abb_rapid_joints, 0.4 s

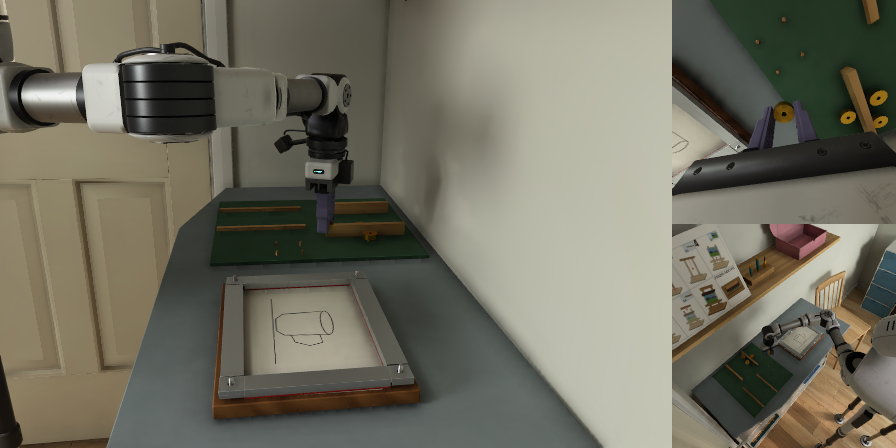R joints 41 94 -94 101 -87 85 -99, 748 82 74, 0 0 -100, 36 93 0, 27. Torso joints 619. Base. Camera 611 -831 402, 16 93 -34, 99 -16 2
MoveAbsJ [40.9,94.5,-94.0,100.6,-86.6,85.1,-99.2], vmax, fine, tool0;
g_MoveTo 26.8;
Set_torso [619.4];
Set_base [0.0,0.0,0.0];

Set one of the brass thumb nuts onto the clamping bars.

MoveAbsJ [49.3,94.9,-92.9,96.9,-85.7,86.8,-139.4], vmax, fine, tool0;
g_MoveTo 13.2;
Set_base [-0.2,0.2,0.0];
